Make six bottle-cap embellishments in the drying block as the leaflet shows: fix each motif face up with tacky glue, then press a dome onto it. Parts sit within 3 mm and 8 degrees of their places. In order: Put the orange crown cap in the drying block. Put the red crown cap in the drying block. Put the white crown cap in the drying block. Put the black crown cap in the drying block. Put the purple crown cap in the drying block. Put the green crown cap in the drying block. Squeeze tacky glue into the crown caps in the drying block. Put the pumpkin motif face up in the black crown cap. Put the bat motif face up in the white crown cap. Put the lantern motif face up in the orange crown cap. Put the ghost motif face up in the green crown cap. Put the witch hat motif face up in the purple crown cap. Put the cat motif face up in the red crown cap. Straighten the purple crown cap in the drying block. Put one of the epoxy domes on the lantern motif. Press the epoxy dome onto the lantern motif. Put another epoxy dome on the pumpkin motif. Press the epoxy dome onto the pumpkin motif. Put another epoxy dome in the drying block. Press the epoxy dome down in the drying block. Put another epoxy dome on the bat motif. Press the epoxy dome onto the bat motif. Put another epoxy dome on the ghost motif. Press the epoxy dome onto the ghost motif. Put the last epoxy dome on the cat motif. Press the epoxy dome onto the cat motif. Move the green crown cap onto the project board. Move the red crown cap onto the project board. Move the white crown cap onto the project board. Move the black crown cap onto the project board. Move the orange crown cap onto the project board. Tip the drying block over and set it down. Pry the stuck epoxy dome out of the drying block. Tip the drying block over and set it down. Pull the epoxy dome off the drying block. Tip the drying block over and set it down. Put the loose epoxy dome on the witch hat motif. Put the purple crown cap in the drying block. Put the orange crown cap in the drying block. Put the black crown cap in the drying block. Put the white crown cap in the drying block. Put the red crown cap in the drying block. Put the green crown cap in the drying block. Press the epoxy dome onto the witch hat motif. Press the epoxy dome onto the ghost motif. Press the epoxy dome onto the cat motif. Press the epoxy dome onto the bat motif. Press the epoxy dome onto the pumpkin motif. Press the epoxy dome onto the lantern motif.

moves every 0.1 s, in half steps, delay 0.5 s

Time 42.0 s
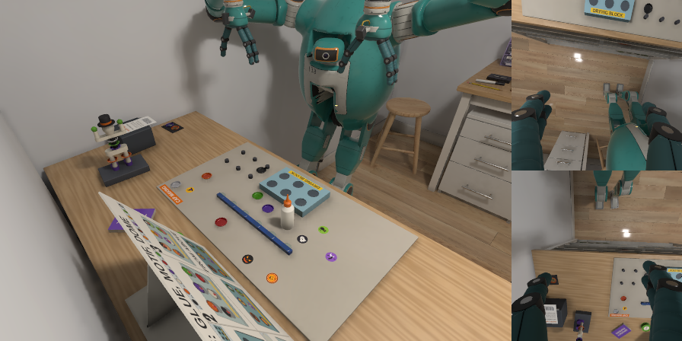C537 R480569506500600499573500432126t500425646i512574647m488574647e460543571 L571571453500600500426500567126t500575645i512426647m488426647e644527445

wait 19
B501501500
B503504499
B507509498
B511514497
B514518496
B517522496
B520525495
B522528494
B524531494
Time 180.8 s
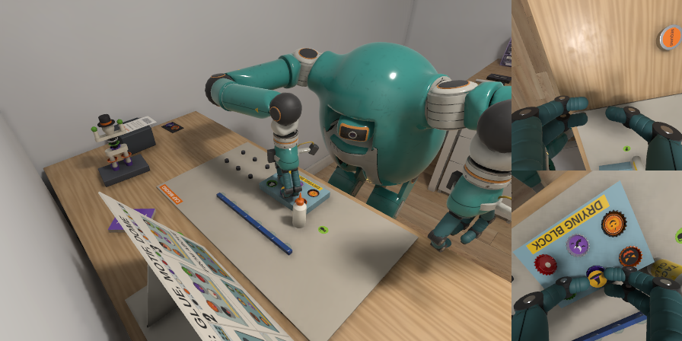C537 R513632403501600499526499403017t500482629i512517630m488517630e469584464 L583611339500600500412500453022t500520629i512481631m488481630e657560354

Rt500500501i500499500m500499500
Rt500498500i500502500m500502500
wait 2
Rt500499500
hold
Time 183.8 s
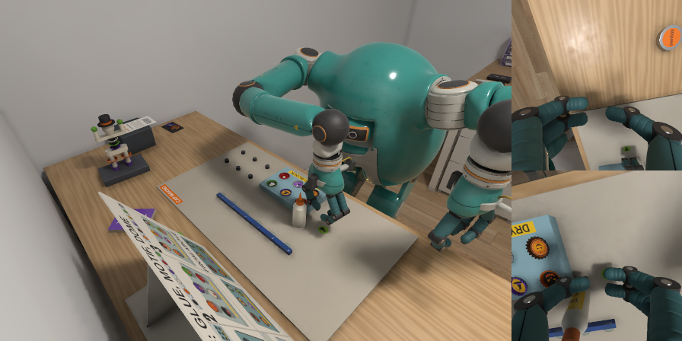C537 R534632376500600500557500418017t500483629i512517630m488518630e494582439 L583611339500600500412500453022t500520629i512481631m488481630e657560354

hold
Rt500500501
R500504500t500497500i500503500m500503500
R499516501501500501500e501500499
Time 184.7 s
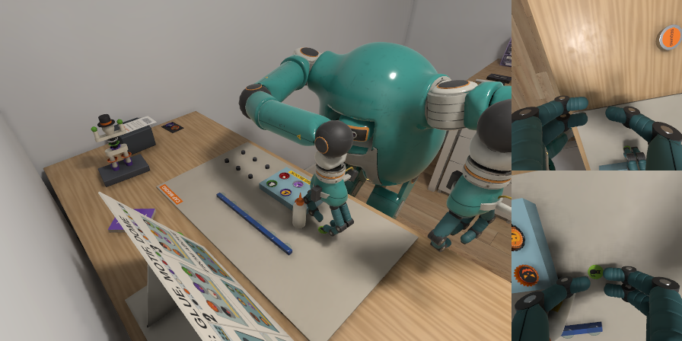C537 R534635373500600500559500419019t500482629i512517630m488518630e496583438 L583611339500600500412500453022t500520629i512481631m488481630e657560354

R500512500
Ri500500501m500500501
hold
Rm500500502
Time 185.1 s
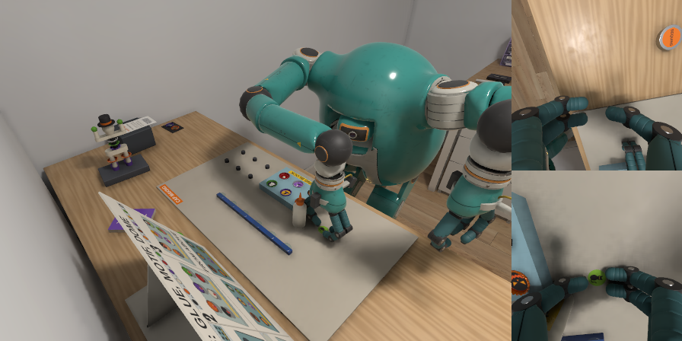C537 R533639374499600501559501419021t500480629i512518630m488519630e496585438 L583611339500600500412500453022t500520629i512481631m488481630e657560354

R500512500t500505501i500497501m500497501
R500514500i500496501m500496501
R500518500
R500520503t500500499i500499500m500499500
R499522504t500502499i500498500m500498500
hold
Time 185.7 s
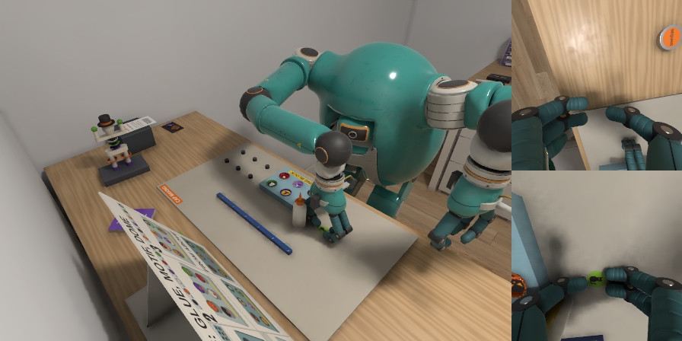C537 R534639373499600500559501419021t500480629i512518630m488518630e496585438 L583611339500600500412500453022t500520629i512481631m488481630e657560354

hold
hold
R497508506i500499501m500499501
R497500506t500499501i500501501m500501501
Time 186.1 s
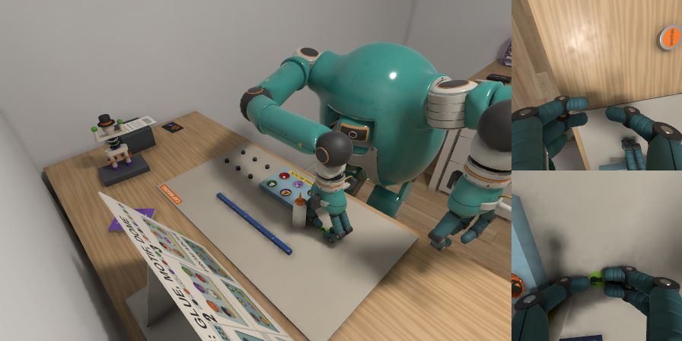C537 R534639373499600500559500419016t500483628i512516629m488516629e496585438 L584611339500600500412500453022t500520629i512481631m488481630e657560354

R497496503t500495502i500504502m500504502
R499496501t500492502i500507502m500506502
Ri500506501m500506501
R500498500
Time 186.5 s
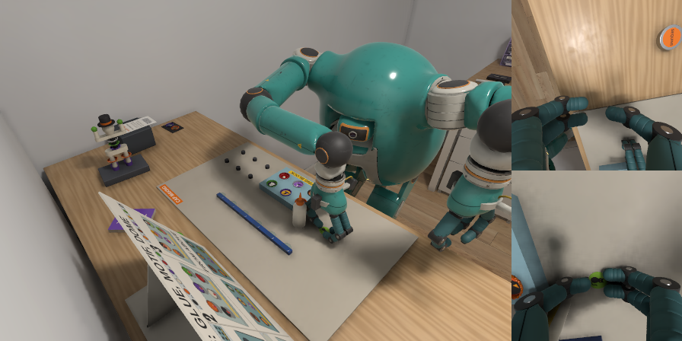C537 R534639373500600500559500419014t500485627i512516629m488516629e496585438 L584611339500600500412500453022t500520629i512481631m488481630e657560354

R500496500
R500492500
R500480500499500499500
R500470497
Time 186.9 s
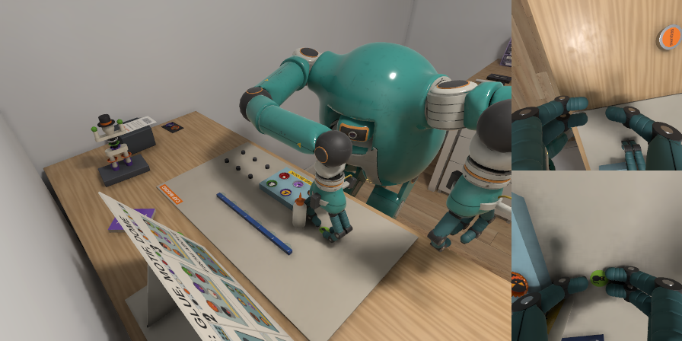C537 R534639374499600501559501419025t500478630i512521631m488521631e496585438 L583611339500600500412500453022t500520629i512481631m488481630e657560354

R500478497499500499500
hold
hold
hold
